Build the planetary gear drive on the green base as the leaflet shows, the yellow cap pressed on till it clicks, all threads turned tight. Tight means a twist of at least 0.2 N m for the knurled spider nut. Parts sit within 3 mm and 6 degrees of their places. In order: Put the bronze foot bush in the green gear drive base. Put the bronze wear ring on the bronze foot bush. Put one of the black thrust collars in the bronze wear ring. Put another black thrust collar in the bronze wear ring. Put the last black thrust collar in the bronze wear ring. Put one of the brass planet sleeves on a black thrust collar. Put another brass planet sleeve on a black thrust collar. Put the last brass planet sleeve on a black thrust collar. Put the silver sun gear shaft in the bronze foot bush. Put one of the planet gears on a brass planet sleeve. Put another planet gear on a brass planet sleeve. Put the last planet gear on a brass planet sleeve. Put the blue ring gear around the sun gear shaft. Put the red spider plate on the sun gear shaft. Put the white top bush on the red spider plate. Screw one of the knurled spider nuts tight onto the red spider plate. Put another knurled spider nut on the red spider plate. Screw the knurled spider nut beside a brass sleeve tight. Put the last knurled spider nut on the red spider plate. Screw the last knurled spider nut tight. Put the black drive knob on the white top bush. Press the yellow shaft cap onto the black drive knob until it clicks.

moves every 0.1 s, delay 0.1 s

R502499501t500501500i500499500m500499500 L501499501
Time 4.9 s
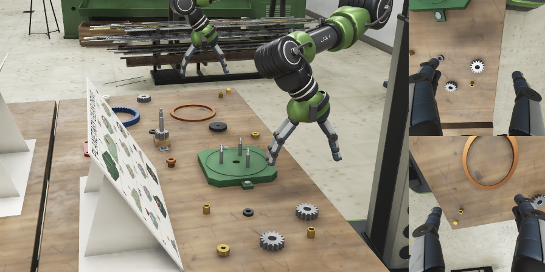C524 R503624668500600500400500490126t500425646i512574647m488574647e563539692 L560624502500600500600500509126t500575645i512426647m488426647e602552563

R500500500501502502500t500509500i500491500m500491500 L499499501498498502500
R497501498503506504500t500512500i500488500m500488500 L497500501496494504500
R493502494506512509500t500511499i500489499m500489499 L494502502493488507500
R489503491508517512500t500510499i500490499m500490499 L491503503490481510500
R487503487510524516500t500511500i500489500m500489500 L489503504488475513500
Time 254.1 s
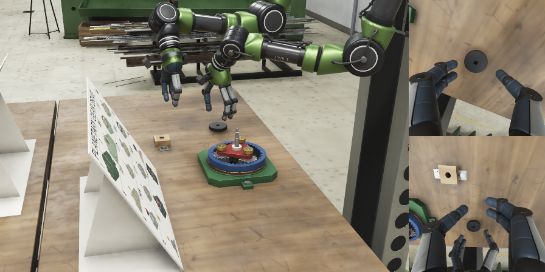C524 R480628606500600500463500593031t500475645i512524647m488524646e553578658 L514640614500600500436500577070t500544646i512458647m488456646e610586579

hold
R501499500
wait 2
R506500509500503500500 L501510498500499500500
R511502521500506500500 L501521498
R519504537500511500500 L501526498
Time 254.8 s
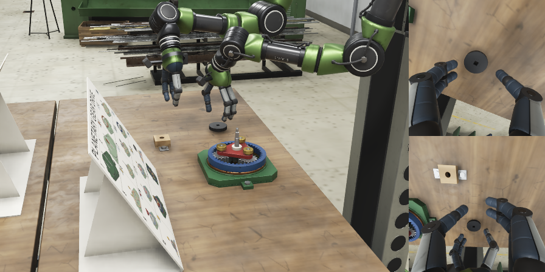C524 R482628608500600500466500594031t500475645i512524647m488524646e555579660 L514643613500600500436500577070t500544646i512458647m488456646e610586579

R525506549500514500500 L501523499
R529507557500516500500 L501517500
R531508561500517500500 L501513500
R531508561500518500500 L501508500
R531508561501518500500
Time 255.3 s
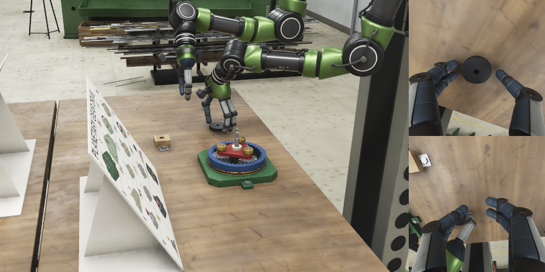C524 R492631633500600499488501599031t500475645i512524647m488524646e574587671 L514651613500600500436501577070t500544646i512458647m488456646e609586579

R530508561501518500500
R530508561501518500500
R531508561501518500500
R531508561501517500500
R531508561501517500500
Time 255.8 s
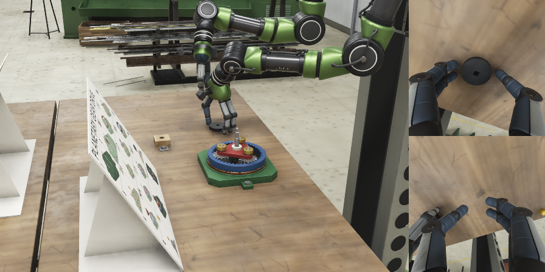C524 R504635660500600499515501599031t500475645i512524647m488524646e593589676 L514651613500600500436500577070t500544646i512458647m488456646e609586579

R531508561501517500500
R531508561501518499500
R531508561501518499500
R530507560501518500500
R528507558501517500500
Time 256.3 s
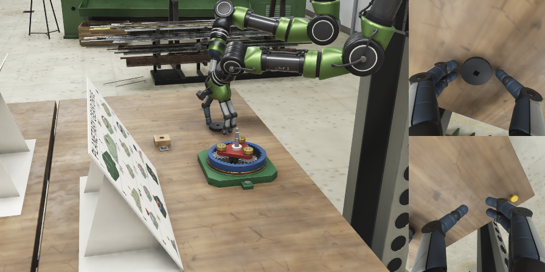C524 R516638686500600499541501591031t500475645i512524647m488524646e604588672 L514651613500600500436500577070t500544646i512458647m488456646e609586579

R524506548501513500500
R518505536501510499500
R511503521
hold
R502499502501501500500
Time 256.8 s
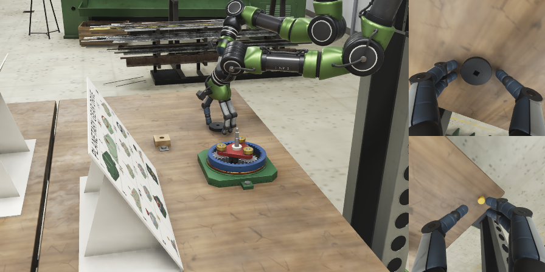C524 R523640701500600499553501585031t500475645i512524647m488524646e604588669 L514651613500600500436500577070t500544646i512458647m488456646e609586579

R501499500
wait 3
L501499499
hold
hold
Lt500495500i500505500m500505501
hold
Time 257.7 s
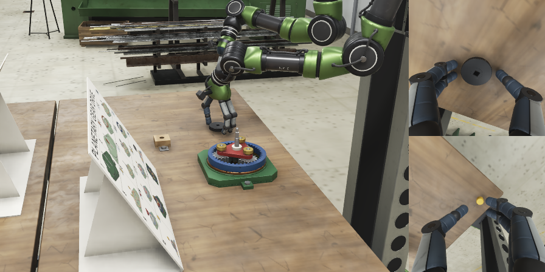C524 R523640701500600500554500584031t500475645i512524647m488524646e604588669 L514651613500600500436500577068t500543646i512458647m488457647e609586579

Lt500495500i500505500m500505500
Lt500495500i500505500m500505500
Lt500495500i500505500m500505500
Lt500495500i500505500m500505500
Lt500495500i500506500m500505500
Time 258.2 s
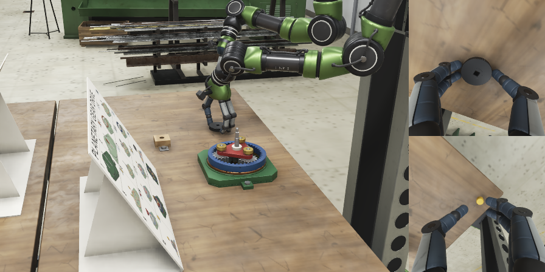C524 R523640701500600500554500584031t500475645i512524647m488524646e604588669 L514651613500600500436500577052t500535646i512466647m488465647e609586579

Lt500499500i500501500m500505500
Lt500498499i500502499m500502499
Lt500492499i500506499m500505499
Lt500486497i500510498m500508498
Lt500485497i500511498m500510498
L502494499i500512498m500511498
L502484497
L503474489
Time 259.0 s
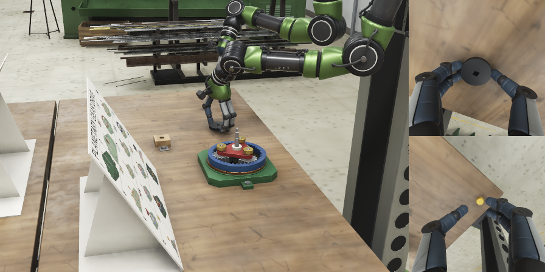C524 R523640701500600500554500584031t500475645i512524647m488524646e604588669 L514649613500600500436500577049t500533645i512467647m488467647e609586579

L505466476
L507463461500501500500
L508464450500502500500
L510467444500502500500
L510469442500502500500
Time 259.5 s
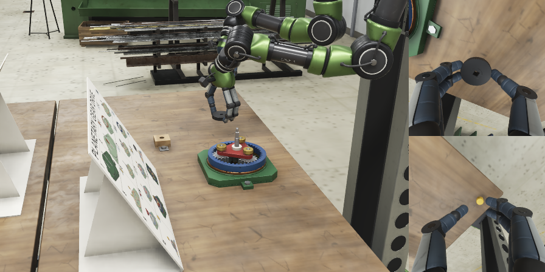C524 R523640701500600500554500584031t500475645i512524647m488524646e604588669 L517635597500600500437500578049t500533645i512467647m488467647e614587575

L510470441500502500500
L510471441499502500500
L510473440499502500500
L511477438499502499500
L510482437500502499500
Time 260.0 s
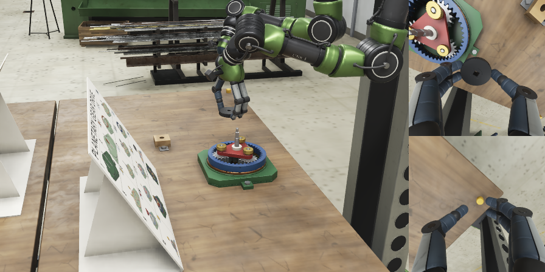C524 R523640701500600500554500584031t500475645i512524647m488524646e604588669 L522623571499600500439500579049t500533645i512467647m488467647e616588571

L510488438500502499500
L509493445500502500500
L508497456
L506498471499501500500
L504499485
